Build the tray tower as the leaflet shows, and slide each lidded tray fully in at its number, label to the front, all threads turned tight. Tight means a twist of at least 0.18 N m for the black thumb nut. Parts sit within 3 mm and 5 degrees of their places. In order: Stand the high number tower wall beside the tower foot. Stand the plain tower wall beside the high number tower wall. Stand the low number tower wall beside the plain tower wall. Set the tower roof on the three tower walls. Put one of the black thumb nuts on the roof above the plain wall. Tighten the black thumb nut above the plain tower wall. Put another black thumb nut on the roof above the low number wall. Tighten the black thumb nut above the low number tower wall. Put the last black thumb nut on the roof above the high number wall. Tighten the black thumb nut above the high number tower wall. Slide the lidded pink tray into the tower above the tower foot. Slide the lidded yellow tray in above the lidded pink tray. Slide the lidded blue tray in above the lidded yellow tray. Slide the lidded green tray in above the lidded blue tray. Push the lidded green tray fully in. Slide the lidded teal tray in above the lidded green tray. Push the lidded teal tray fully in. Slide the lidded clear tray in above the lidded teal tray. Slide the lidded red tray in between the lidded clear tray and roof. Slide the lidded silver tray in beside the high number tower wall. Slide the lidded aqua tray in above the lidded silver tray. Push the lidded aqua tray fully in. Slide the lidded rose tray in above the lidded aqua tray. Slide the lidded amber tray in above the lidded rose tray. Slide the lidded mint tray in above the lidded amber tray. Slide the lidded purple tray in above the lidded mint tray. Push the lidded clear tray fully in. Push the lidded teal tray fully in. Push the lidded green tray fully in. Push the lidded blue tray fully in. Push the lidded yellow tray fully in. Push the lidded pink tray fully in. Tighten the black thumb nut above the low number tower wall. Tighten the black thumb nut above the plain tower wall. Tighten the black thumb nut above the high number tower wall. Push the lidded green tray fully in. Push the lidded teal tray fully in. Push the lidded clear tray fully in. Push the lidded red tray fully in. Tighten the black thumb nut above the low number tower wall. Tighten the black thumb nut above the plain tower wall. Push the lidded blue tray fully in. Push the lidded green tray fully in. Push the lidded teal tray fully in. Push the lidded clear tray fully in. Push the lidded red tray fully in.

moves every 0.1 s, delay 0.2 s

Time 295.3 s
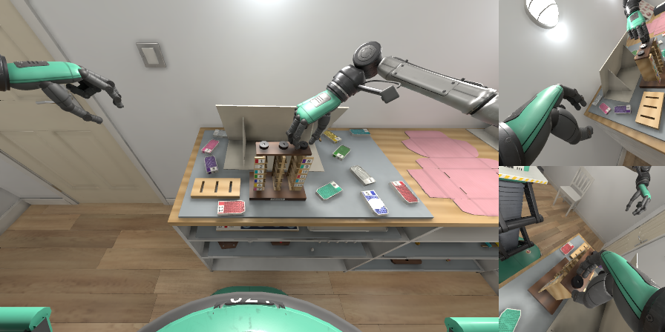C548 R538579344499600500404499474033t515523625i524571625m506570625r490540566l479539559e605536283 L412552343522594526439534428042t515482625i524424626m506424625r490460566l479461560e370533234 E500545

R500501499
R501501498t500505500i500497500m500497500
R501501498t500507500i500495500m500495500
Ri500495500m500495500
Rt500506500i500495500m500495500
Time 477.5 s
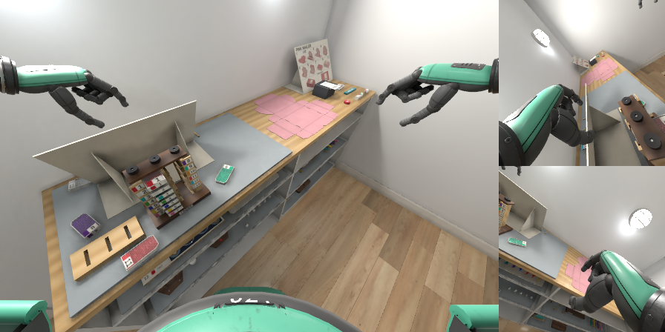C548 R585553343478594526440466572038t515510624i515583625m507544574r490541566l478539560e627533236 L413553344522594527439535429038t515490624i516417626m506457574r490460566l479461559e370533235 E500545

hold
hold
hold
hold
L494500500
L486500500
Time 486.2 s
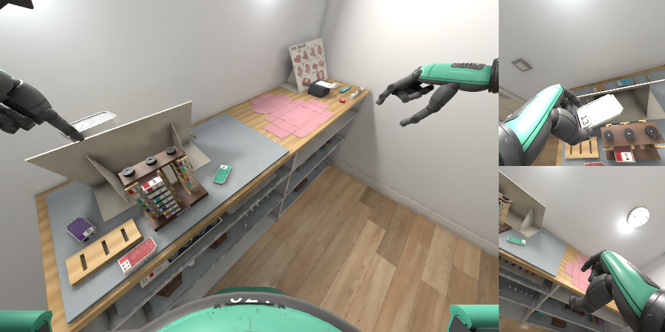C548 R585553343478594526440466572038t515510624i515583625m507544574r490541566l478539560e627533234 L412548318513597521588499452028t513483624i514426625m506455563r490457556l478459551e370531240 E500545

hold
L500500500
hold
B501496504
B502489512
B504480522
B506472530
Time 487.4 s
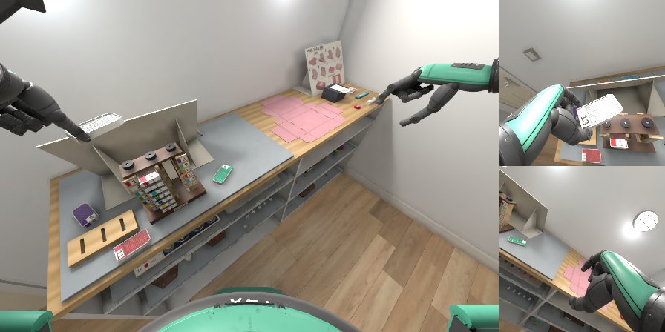C548 R585553343478594526440466572038t515510624i515583625m507544574r490541566l478539560e627533234 L413549318513597521588498452028t513483624i514426625m506455563r490457556l478459551e370531242 E500545

B514441566
B515439568
L501500501 B515437569
B516437569
B515439568
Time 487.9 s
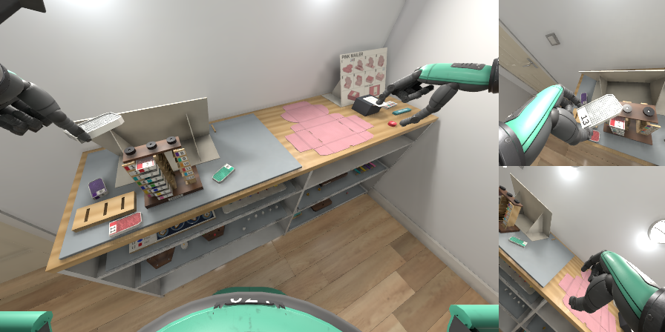C547 R585553343478594526440466572038t515510624i515583625m507544574r490541566l478539560e627533234 L413548318513597521588498452028t514483624i514426625m506455563r490457556l478459551e370531242 E500545

B514442565
B513444561
B512448557
B511454552
B509460545
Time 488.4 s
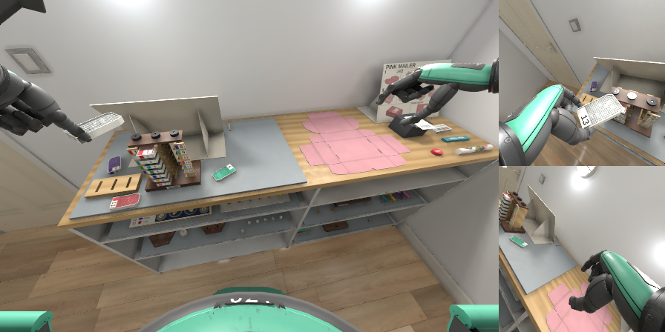C548 R585553343478594526440466572038t515510624i515583625m507544574r490541566l478539560e629533237 L413549318513597521588499452028t514483624i514426625m506455563r490457556l478459551e372531239 E500545

B507466537
B505473529
Lt501478496 B504481521
B502489512
hold
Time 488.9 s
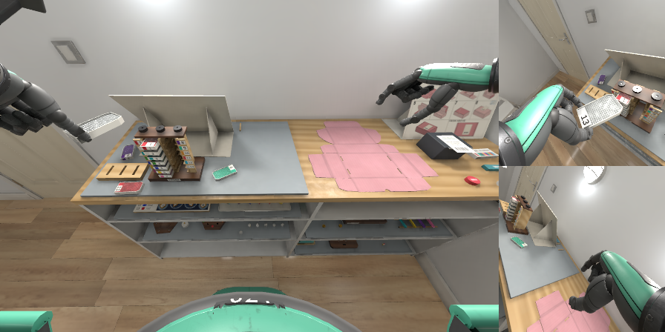C548 R585554343478594526440466572038t515510624i515583625m507544574r490541566l478539560e626533234 L413548318513597521588499452028t514483624i514426625m506455563r490457556l478459551e370531241 E500545

hold
hold
hold
hold
hold
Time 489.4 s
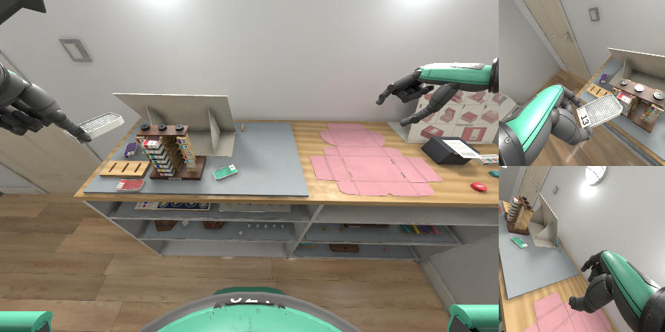C548 R585553343478594526440466572038t515510624i515583625m507544574r490541566l478539560e627533234 L413549318513597521588498452028t514483624i514426625m506455563r490457556l478459551e371531241 E500545

hold
hold
hold
L496503502500499500500
L493508505500498500500
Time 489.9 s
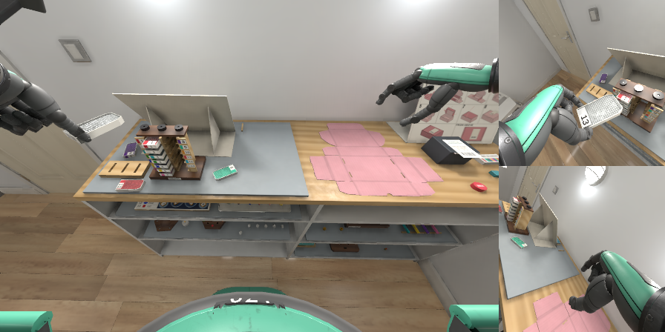C548 R585553343478594526440466572038t515510624i515583625m507544574r490541566l478539560e627533234 L413549318513597521588498452028t514483624i514426625m506455563r490457556l478459551e370531241 E500545

L490517509500496500500
L488524512501495500500
L492532510501494499500
L500538506501493499500
L511540501501492500500
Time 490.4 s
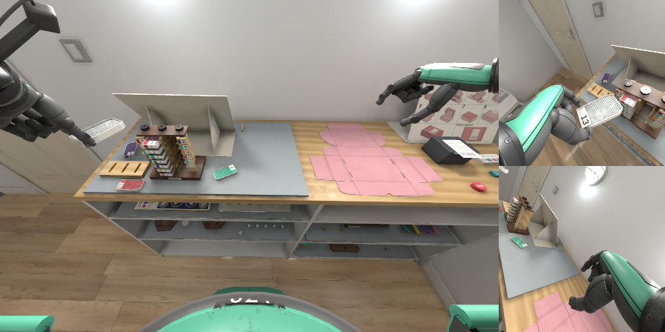C548 R585553343478594526440466572038t515510624i515583625m507544574r490541566l478539560e627533234 L409555322512597522590499457028t514483624i514426625m506455563r490457556l478459551e370532240 E500545

L520540497501492500500
L526539493501492499500
L528538492501493499500
L527538494500493500500
L526539497500492500500
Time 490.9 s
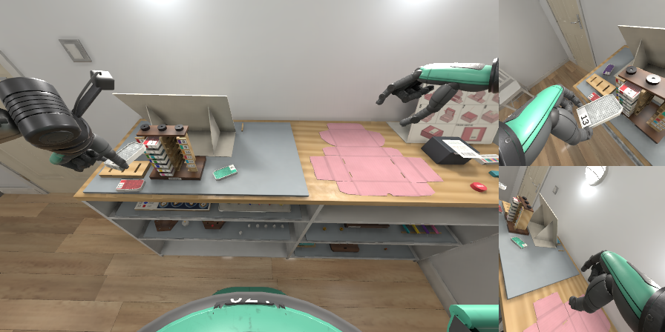C548 R585553343478594526440466572038t515510624i515583625m507544574r490541566l478539560e627533234 L415577322510596525595498470028t514483624i514426625m506455563r490457556l478459551e371535247 E500545

L523540503501492499500e514516533
L520540509501493499500e516517531
L514538517501493499500
L509538522500492499500
L504533525500493500500
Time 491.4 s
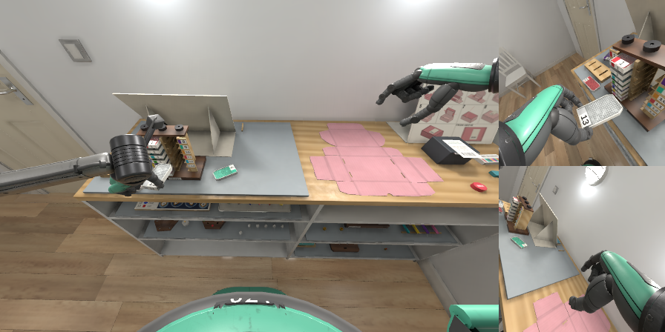C548 R585553343478594526440466572038t515510624i515583625m507544574r490541566l478539560e627533234 L428598322507596527599498483028t514483624i514426625m506455563r490457556l478459551e378545264 E500545

L502528523500494500500
L500519517501496500500
L500511511501498500500
L500505505
L500501501
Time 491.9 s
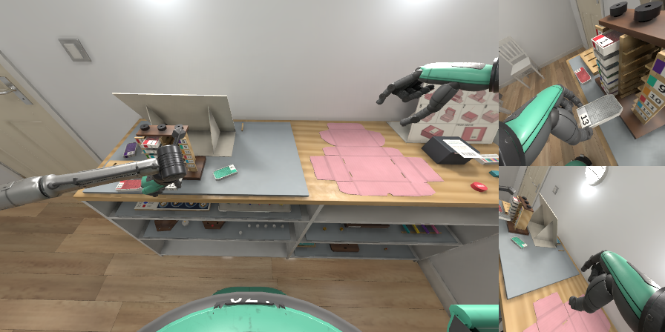C548 R585553343478594526440466572038t515510624i515583625m507544574r490541566l478539560e627533234 L431615334504596528600498495028t514483624i514426625m506455563r490457556l478459551e386553274 E500545

hold
hold
hold
L499500503501499499500
L499501506
L499501508
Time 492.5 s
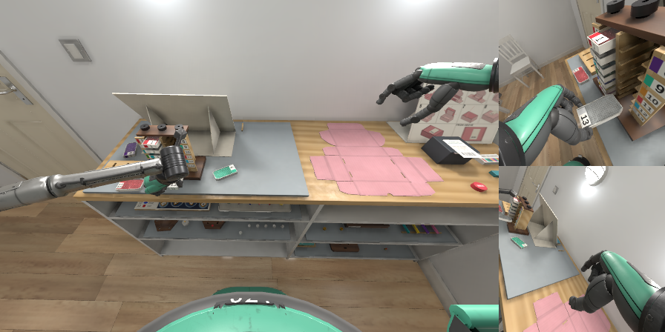C548 R585553343478594526440466572038t515510624i515583625m507544574r490541566l478539560e627533234 L431616335503596529600498496028t514483624i514426625m506455563r490457556l478459551e387554274 E500545

L500500510500499500500
L500500512
L500500511e504497506
L500499509
L500499506
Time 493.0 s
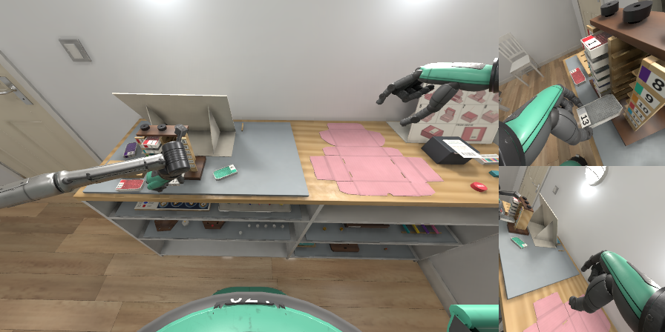C548 R585553343478594526440466572038t515510624i515583625m507544574r490541566l478539560e627533234 L430617341504596529600497498028t514483624i514426625m506455563r490457556l478459551e389554277 E500545

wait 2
L500499500
hold
L500500501
L500500504
L500500508
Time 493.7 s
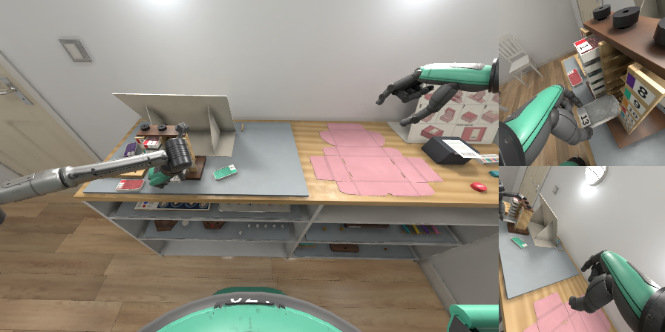C548 R585553343478594526440466572038t515510624i515583625m507544574r490541566l478539560e627533234 L431617343504596529600497498028t514483624i514426625m506455563r490457556l478459551e389554278 E500545

L500500513
L501500516
L500500514
L500500509t501484497i503515497
L500500504t500494499i501505499
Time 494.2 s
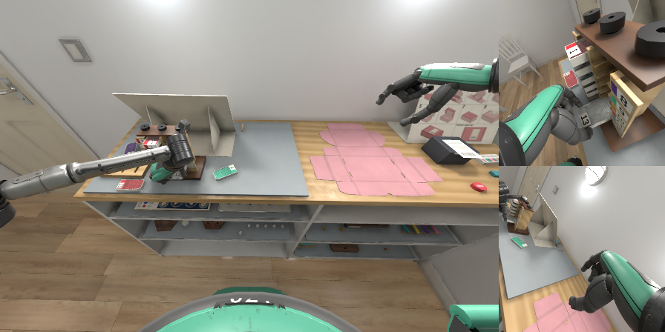C548 R585553343478594526440466572038t515510624i515583625m507544574r490541566l478539560e627533234 L431617348504596529600497498028t514483624i514426625m506455563r490457556l478459551e392554280 E500545

L500500501t500501500i500499500
Lt500501500i499499500
Lt500502500i499499500
Lt500502500i499498500
Lt500505500i500494500m500500502r500501501l500501501
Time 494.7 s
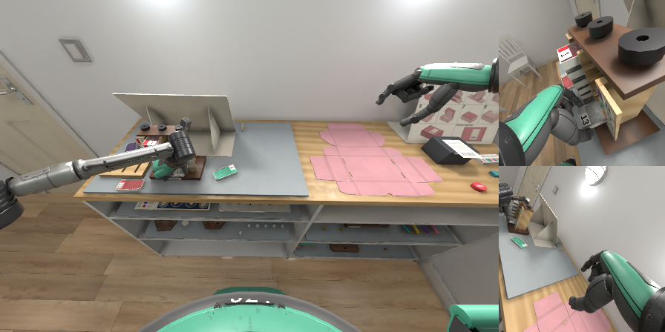C548 R585553343478594526440466572038t515510624i515583625m507544574r490541566l478539560e627533234 L431617351504596529600497498030t513485624i514424625m506455563r490457556l478459551e393555281 E500545

Lt501505500i501493500m500501506r500503503l500501504
Lt501503500r500502506l500501503
Lm500500506r500501504l501501506
Lt501500500m500500506r500500503
Lr500499504l501501504
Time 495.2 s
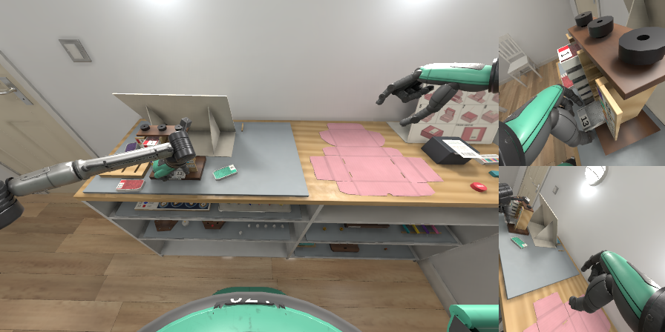C548 R585553343478594526440466572038t515510624i515583625m507544574r490541566l478539560e627533234 L431617351504596529600497498038t514490624i514417625m506456568r490460559l478460554e393555281 E500545

Lm500500503l500500502
Lr500500503l500500501
L500500499m500500501
L500501495r500501502
L500502490
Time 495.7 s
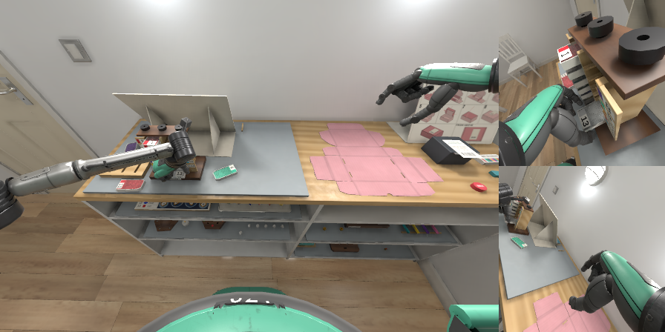C548 R585553343478594526440466572038t515510624i515583625m507544574r490541566l478539560e627533234 L431617351504596529600497498039t515490624i515417625m506456574r490459565l479461559e393555281 E500545

L501504485
L504505483
L511504488500500502500
L517503495
L516502503500500502500e513502512
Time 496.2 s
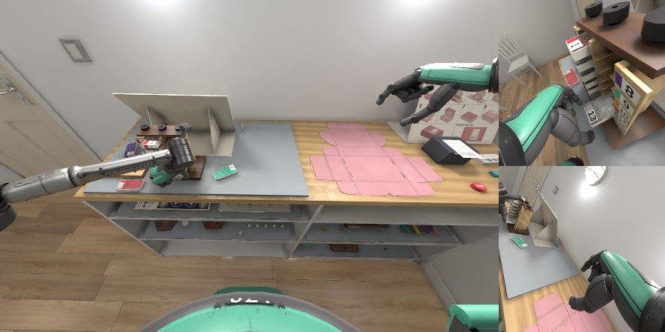C548 R585553343478594526440466572038t515510624i515583625m507544574r490541566l478539560e627533234 L431619345504595529600497498039t515490624i515417625m506456574r490460566l479461559e391556279 E500545

L511501509
L505499513
L501497514
L500496514
L500496512
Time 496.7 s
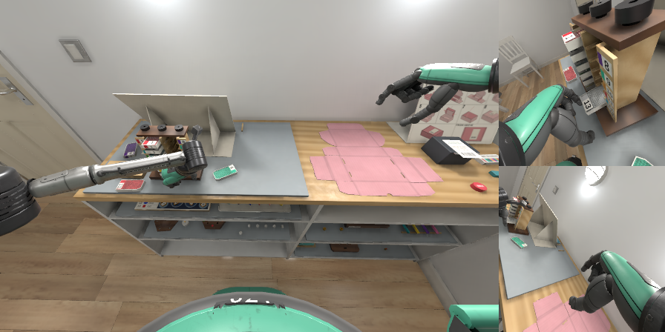C548 R585554343478594526440466572038t515510624i515583625m507544574r490541566l478539560e627533234 L438620347501596530600500498039t515490624i515417625m506456574r490460566l479461559e396557284 E500545

L500498508
hold
L500499499
L500499497
L500500495i501500500
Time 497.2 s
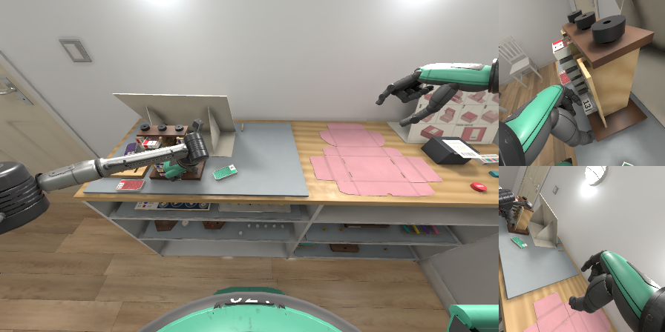C548 R585554343478594526440466572038t515510624i515583625m507544574r490541566l478539560e627533234 L438619352501596529600500498039t515490624i514416625m506456574r490460566l479461559e399557286 E500545

L500500492
L500497486
L499493481
L499492481
L499493485
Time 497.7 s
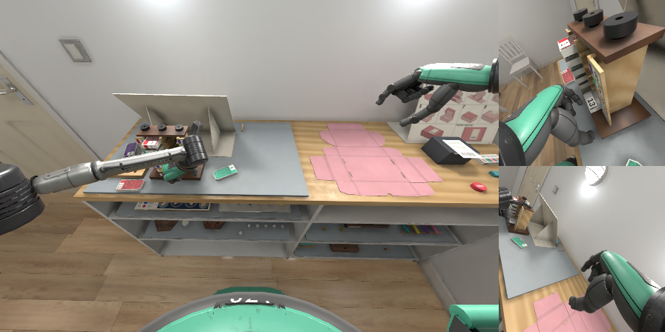C548 R585554343478594526440466572038t515510624i515583625m507544574r490541566l478539560e627533234 L438618348501595530600500498039t515490624i515417625m506456574r490460566l479461559e397557284 E500545

L500496492e497496499
L500498497
hold
hold
L500495499500502501500
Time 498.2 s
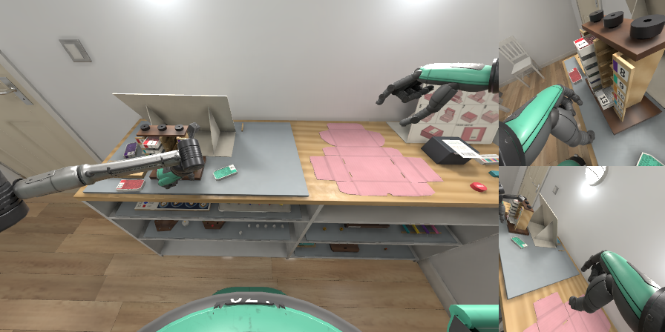C548 R585553343478594526440466572038t515510624i515583625m507544574r490541566l478539560e627533234 L438615342501595530600500498039t515490624i515417625m506456574r490460566l479461559e394555282 E500545

L499489498499506501500
L498480496499513502500
L497472495498518504500
L496464493498523505500
L496459492498526505500
